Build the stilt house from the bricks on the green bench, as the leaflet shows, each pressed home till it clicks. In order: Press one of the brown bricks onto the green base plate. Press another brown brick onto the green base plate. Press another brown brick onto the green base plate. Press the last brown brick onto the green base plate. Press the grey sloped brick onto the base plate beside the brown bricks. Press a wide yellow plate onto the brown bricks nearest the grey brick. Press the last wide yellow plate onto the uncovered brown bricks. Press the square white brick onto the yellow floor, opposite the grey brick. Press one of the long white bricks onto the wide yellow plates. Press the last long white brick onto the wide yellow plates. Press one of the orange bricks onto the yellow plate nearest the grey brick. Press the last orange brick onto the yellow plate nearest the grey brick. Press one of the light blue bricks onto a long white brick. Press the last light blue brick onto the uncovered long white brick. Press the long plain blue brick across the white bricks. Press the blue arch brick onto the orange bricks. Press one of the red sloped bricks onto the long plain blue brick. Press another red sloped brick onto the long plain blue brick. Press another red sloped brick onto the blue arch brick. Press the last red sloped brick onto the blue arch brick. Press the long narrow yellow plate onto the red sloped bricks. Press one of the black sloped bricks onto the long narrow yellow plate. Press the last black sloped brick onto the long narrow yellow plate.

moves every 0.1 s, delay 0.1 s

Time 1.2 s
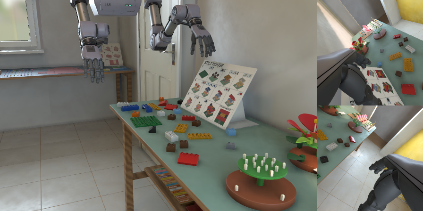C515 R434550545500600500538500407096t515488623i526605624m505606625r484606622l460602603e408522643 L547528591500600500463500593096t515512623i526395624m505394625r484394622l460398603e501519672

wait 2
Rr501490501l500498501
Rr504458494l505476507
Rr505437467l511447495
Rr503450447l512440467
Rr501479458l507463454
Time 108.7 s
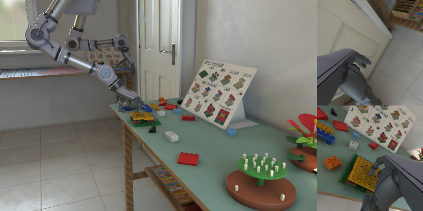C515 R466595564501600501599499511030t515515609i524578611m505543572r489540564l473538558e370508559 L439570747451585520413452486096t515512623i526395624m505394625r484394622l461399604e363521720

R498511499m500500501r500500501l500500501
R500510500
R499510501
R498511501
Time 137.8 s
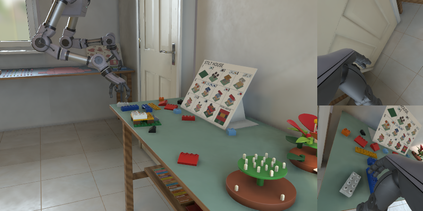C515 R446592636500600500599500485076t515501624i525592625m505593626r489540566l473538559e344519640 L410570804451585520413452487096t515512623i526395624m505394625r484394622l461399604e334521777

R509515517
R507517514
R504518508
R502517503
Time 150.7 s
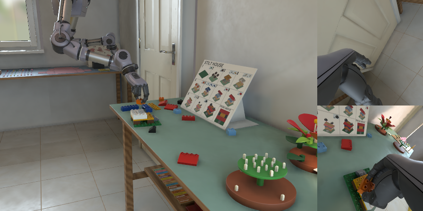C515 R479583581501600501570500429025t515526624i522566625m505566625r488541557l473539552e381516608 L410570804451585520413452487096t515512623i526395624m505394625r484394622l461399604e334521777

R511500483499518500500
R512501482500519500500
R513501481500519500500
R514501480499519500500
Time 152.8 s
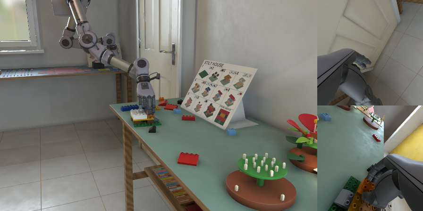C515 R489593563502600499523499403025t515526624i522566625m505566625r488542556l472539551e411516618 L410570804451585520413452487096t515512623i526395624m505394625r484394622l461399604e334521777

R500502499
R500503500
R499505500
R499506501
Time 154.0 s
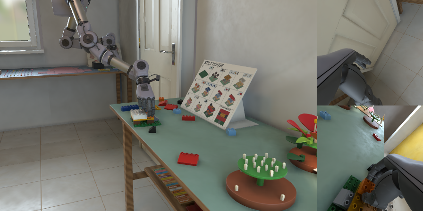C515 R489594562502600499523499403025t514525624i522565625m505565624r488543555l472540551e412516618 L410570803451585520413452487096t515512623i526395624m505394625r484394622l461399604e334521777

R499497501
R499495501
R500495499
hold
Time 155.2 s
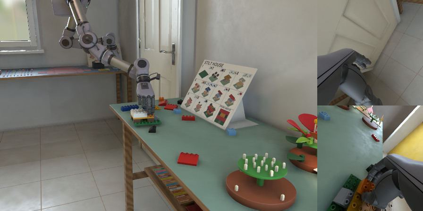C515 R489593563501600498522498402025t514525624i522565625m505565625r488543555l472540551e412517618 L410570804451585520413452487096t515512623i526395624m505394625r484394622l461399604e334521777

R500501499
R500503499
R499505499
R499506501
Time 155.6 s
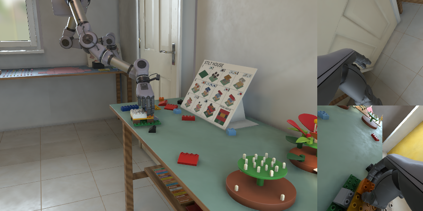C515 R489594563501600498521498402025t514525624i522565625m505566625r488543555l472540551e412517619 L410570804451585520413452487096t515512623i526395624m505394625r484394622l461399604e334521777

R499507501
R499508502
hold
Rt504537484m500481491
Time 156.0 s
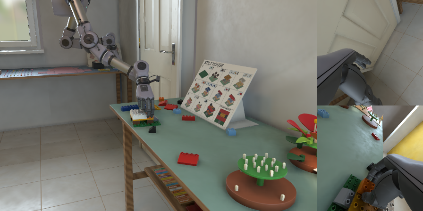C515 R489595563501600497521497402025t514525624i522565625m505565625r488543555l472540551e413517620 L410570803451585520413452487096t515512623i526395624m505394625r484394622l461399604e334521777

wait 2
R499502501t502520494i499490497m500490496
R500500500t501500500i500500501m500500501
R500499500t500499500i500501500m500501500
hold
Rt500501500i500501500m500501500
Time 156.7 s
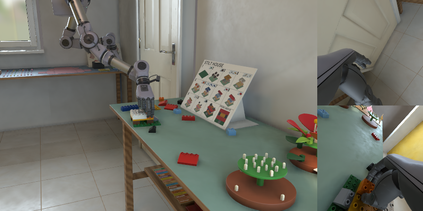C515 R489595563501600498521498402030t514522624i522566625m505567625r488543555l472540551e413517619 L410570804451585520413452487096t515512623i526395624m505394625r484394622l461399604e334521777

Rt500500499i500501500m500501500
R500500500t500496500i500505500m500505500r500500501
Rt501494500i501508500m500508500r500498505l500498504
Rt501496500m500506500r500497506l501497505
R500494500t501499500i500503500r500498507l501498506
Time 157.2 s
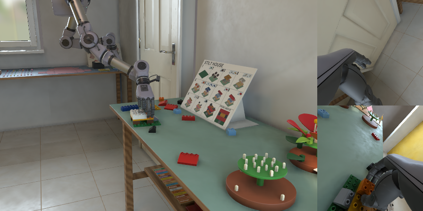C515 R489595563501600498521498402040t514518624i523573625m505573625r488542559l473539553e413516619 L410570804451585520413452487096t515512623i526395624m505394625r484394622l461399604e334521777

R500486501t500501500r500499505l500499504
R499483505t500500501i500501500m500502500r500500504l500500503
R498487512
R496493524500502500500l500500501
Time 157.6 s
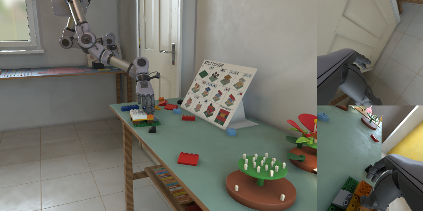C515 R489589564501600498522497402043t515517624i523575625m505576625r489540565l473537559e408517617 L410570804451585520413452487096t515512623i526395624m505394625r484394622l461399604e334521777

R495496537500503500500i500501500
R493499547501504501500
R492501552501505501500
R492502553501506500500
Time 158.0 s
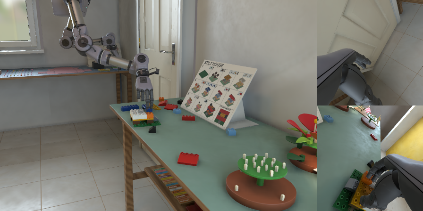C515 R487588580501600498517498401044t515517625i523576625m505577625r489540566l473537559e403522626 L410570804451585520413452487096t515512623i526395624m505394625r484394622l461399604e334521777

R492502555501506500500
R492502553501506501500
R493502554501506501500
R493503554501506501500
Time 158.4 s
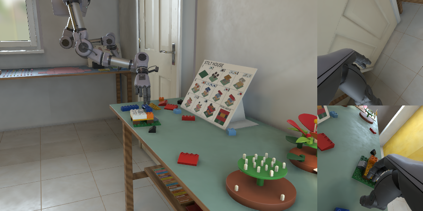C515 R484589604500600499508499400044t515517625i523576625m505577625r489540566l473537559e401527641 L410570804451585520413452487096t515512623i526395624m505394625r484394622l461399604e334521777

R492503555501506500500
R492502552501505500500
R493502547501504501500
R495502538500503501500
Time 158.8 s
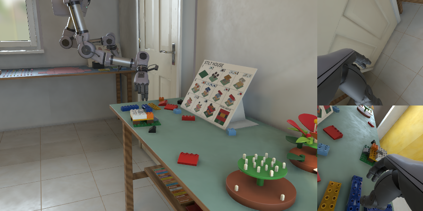C515 R481589626500600500500500400044t515517625i523576625m505577625r489540566l473537559e400528657 L410570804451585520413452487096t515512623i526395624m505394625r484394622l461399604e334521777

R497501528500502500500
R498500516
hold
hold
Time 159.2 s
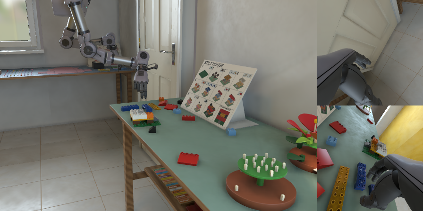C515 R480590637500600500497500400044t515517625i523576625m505577625r489540566l473537559e400528664 L410570804451585520413452487096t515512623i526395624m505394625r484394622l461399604e334521777

hold
R500501500 B502503500
B508513500
B516527500
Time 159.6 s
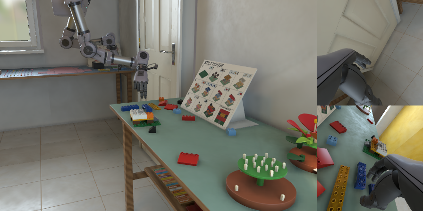C515 R480590637500600500497500400044t515517625i523576625m505577625r489540566l473537559e401528665 L410570804451585520413452487096t515512623i526395624m505394625r484394622l461399604e335521779

B523539499
B527547499
B529551499
B529550499
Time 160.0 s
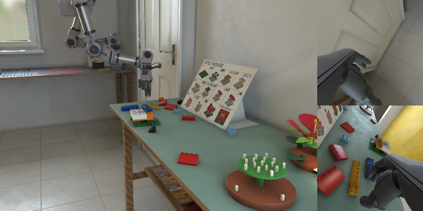C515 R488590655500600500497500400044t515517625i523576625m505577625r489540566l473537559e409528685 L418570822451585520413452487096t515512623i526395624m505394625r484394622l461399604e344521799

B526544499
B521536500
B515526500
B507512500
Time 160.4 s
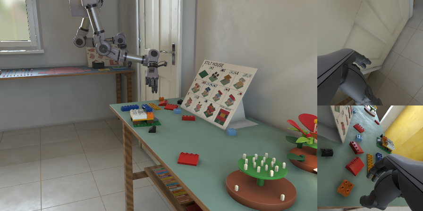C515 R496590674500600500497500400044t515517625i523576625m505577625r489540566l473537559e417528702 L427570842451585520413452487096t515512623i526395624m505394625r484394622l461399604e351521817

hold
hold
R505503496 B500501500
R512508497
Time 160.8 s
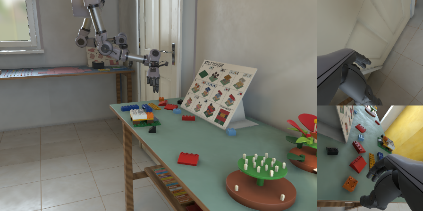C515 R497590675500600500497500400044t515517625i523576625m505577625r489540566l473537559e418527703 L427570842451585520413452487096t515512623i526395624m505394625r484394622l461399604e352521817

R518512492
R519515487
R514516490
R508517496
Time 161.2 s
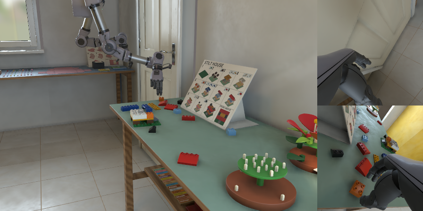C515 R504596672500600500497500400044t515517625i523576625m505577625r489540566l473537559e427525700 L428570843451585520413452487096t515512623i526395624m505394625r484394622l461399604e352521817

R503518499
R501515499
R500509500
hold
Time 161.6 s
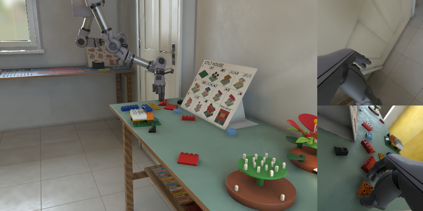C515 R505602671500600500497500400044t515517625i523576625m505577625r489540566l473537559e430524700 L428570844451585520413452487096t515512623i526395624m505394625r484394622l461399604e352521817

hold
hold
R500500502t500503499i500498500m500498500
R500500504t500506499i500495500m500495500
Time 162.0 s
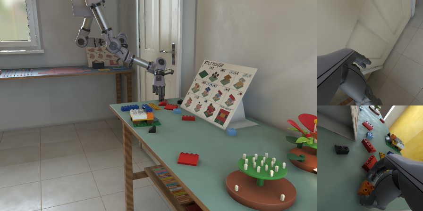C515 R505603671500600500497500400043t515518625i523576625m505576625r489540566l473537559e430524700 L428570844451585520413452487096t515512623i526395624m505394625r484394622l461399604e352521817

hold
Rt500504500i500495500m500495500
Rt500503500i500495500m500495500
Rt500503500i500495500m500495500
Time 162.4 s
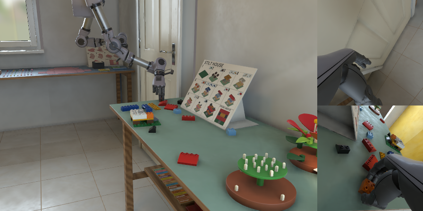C515 R505603672500600500497500400031t515524624i522569625m505570625r489540566l473537559e430524700 L428570844451585520413452487096t515512623i526395624m505394625r484394622l461399604e352521817

R500499500t500503500i500495500m500495500
R500498500t500501500i500499500m500499500
R500493500t501515496i499493498m500494497r500500499l500500499
R500487499t503530490i499487495m500488494r500500497l500500497
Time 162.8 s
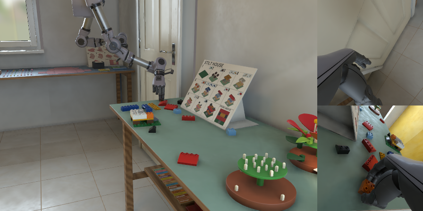C515 R505601672500600500497500400028t515524624i522567625m505567625r489540565l473537559e429524700 L428570844451585520413452487096t515512623i526395624m505394625r484394622l461399604e352521817

R499484496t504538484i499481493m500483492
R498485491r500500497l500500498
R497488481500499500500t505537485i498481494m500482493r500500497l500500498 L500500500
R495490469500498500500l500500498
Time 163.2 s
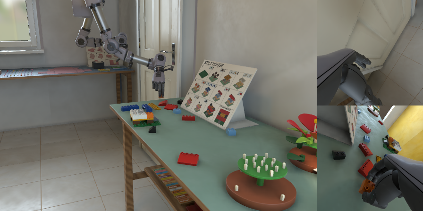C515 R505595668500600500498500400025t514526624i522567625m505567625r489540561l473537556e426526698 L428570844451585520413452487096t515512623i526395624m505394625r484394622l461399604e352521818

R492492458499497500500r500500497l500500498
R492492451499497500500
R491493448500496500500r500501497l500501498
R491493447500496500500
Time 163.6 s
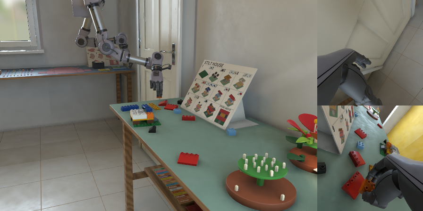C515 R501592648500600500502500400025t514526624i522567625m505567625r488541558l473538554e420527684 L428570844451585520413452487096t515512623i526395624m505394625r484394622l461399604e352521818

R491494448500495500500
R491494447500495500500r500501499l500501499
R491494447499495500500
R491494448499495500500
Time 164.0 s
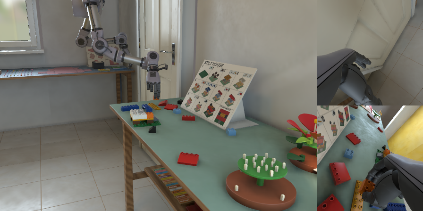C515 R496589626500600499509499400025t514526624i522567625m505567625r488542557l473539552e414524666 L428570844451585520413452487096t515512623i526395624m505394625r484394622l461399604e352521818

R491493448500495499500t506536484r500501499l500501499
R491493448500496499500
R491494446500496500500
R491494448500496500500
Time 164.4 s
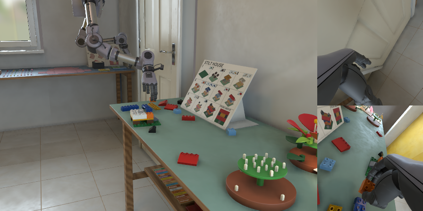C515 R492587604501600500516499401025t515527624i522567625m505567625r488543556l472540551e410517650 L428570844451585520413452487096t515512623i526395624m505394625r484394622l461399604e352521818

R491495449500496500500
R491495452499497499500
R493497460499498499500
R495500470500498500500
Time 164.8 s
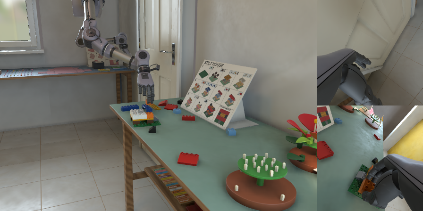C515 R488585584501600499521499402025t515527624i522567625m505567625r488543556l472540551e410510640 L428570844451585520413452487096t515512623i526395624m505394625r484394622l461399604e352521818

R497505480
R498508489
R499506497
hold
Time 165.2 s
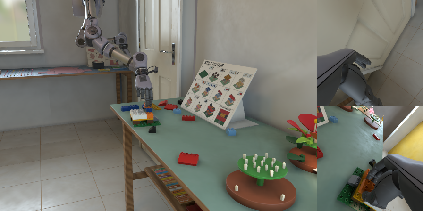C515 R487587578501600500522500402025t515527624i522567625m505567625r488543556l472540551e413509640 L428570844451585520413452487096t515512623i526395624m505394625r484394622l461399604e352521818

hold
hold
R500506502499499500500
R500512503
R501513503500499500500
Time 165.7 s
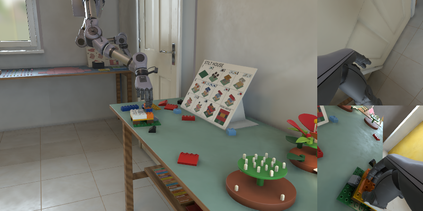C515 R486589579501600499523499403025t515527624i522567625m505567625r488543556l472540551e414510642 L428570844451585520413452487096t515512623i526395624m505394625r484394622l461399604e352521818

R501510501
R499506499
R496504499
R497503500
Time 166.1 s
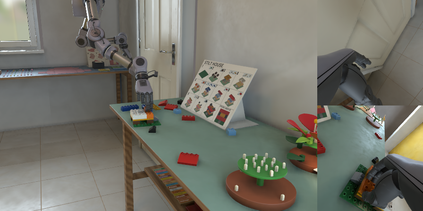C515 R486592579501600499523499403025t515527624i522567625m505567625r488543556l472540551e416511643 L428570844451585520413452487096t515512623i526395624m505394625r484394622l461399604e352521818

R499503500t505535485i498479493m500481492
R500502499
R499503499
R499505499
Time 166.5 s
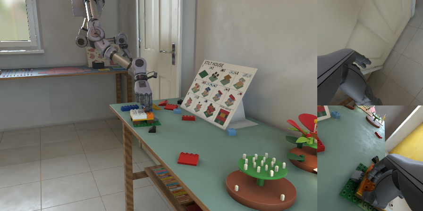C515 R486594579501600499523499403025t515527624i522567625m505567625r488543556l472540551e416512644 L428570844451585520413452487096t515512623i526395624m505394625r484394622l461399604e352521818

R499506501
R499508502
R498510502
hold
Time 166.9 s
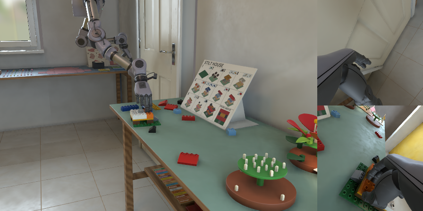C515 R486595579501600499523498403025t515526624i522566625m505566625r488543556l472540551e417512645 L428570843451585520413452487096t515512623i526395624m505394625r484394622l461399604e352521818

hold
hold
R499504502t502520494i499491497m500491496
R499500501t500499500i500499500m500499500
Ri500501500m500501500
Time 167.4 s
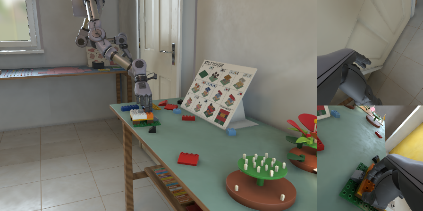C515 R486595578501600499523499403026t514525624i522566625m505566625r488543556l472540551e417512644 L428570843451585520413452487096t515512623i526395624m505394625r484394622l461399604e352521817

hold
Rt500501500i500501500m500501500
R500500500t500500499i500501500
Rt500496500i500504500m500504500
Rt500493500i501508500m500509500r500498505l500499504
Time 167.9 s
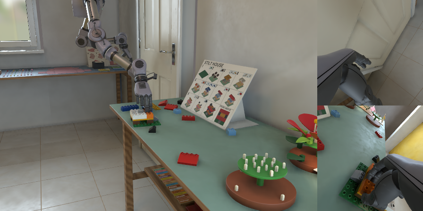C515 R486595579501600499523499403031t514522624i522568625m505568625r488543556l472540551e417512644 L428570844451585520413452487096t515512623i526395624m505394625r484394622l461399604e352521818

Rt501495501i501506500m500507500r500497506
Rt501499501m500503500r500498508l500499505
Rl500499504
R500499500r500500504l500499504
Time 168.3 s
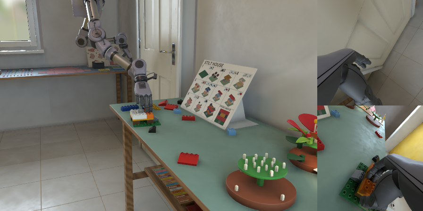C515 R486595579501600499523499403042t515518624i523575625m505575625r489540563l473539556e417512644 L428570844451585520413452487096t515512623i526395624m505394625r484394622l461399604e352521818

R500493500t500501500
R500485500t500500499i500501500m500501500
R502483504500497500500t500499500
R506487511500494500500i500501500
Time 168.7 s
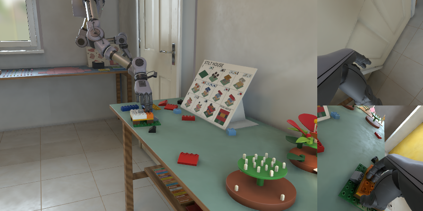C515 R486591579501600499524499403042t515519624i523575625m505575625r489540566l473538559e413511641 L428570844451585520413452487096t515512623i526395624m505394625r484394622l461399604e352521818

R511491518500490500500m500501500
R514495523500487500500
R515497525501485500500
R515498525501483500500
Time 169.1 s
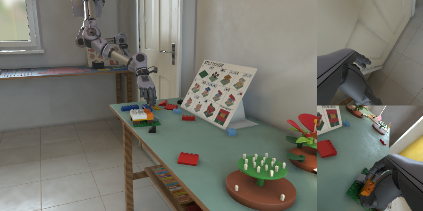C515 R491587587501600499539498408044t515517625i523576625m505576625r489540566l473538559e409511641 L428570844451585520413452487096t515512623i526395624m505394625r484394622l461399604e352521818

R515498524500481500500
R515498523500481500500
R514499522500481500500
R514499521500481500500
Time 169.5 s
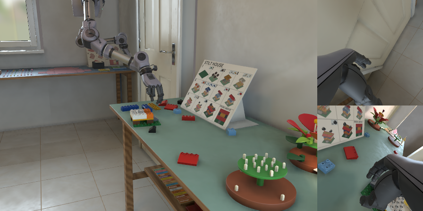C515 R498586597501600499562499422044t515517625i523576625m505576625r489540566l473538559e408512643 L428570844451585520413452487096t515512623i526395624m505394625r484394622l461399604e352521818

R512499520500482500500
R512499520501482500500
R513499520501482500500
R513499520500482500500
